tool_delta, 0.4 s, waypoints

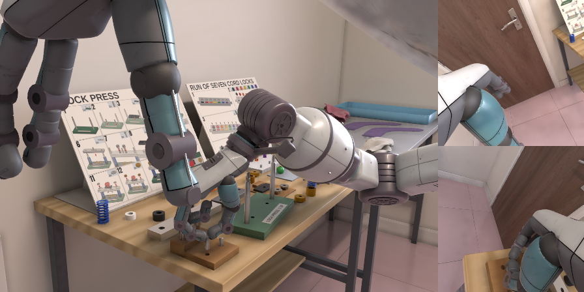R -19 344 670, 0 100 0, -97 0 -24, 0, tips 24 46 133, 27 68 135, 9 55 85. L -86 81 269, 0 100 0, 88 0 -47, 119, tips 22 14 152, 30 -130 154, 6 -130 154. Base. Camera 387, 0 24 97, 100 -2 0

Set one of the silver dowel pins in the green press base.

R444489408500499523500t500502499i500497499m500500500 L500500500 B500500500
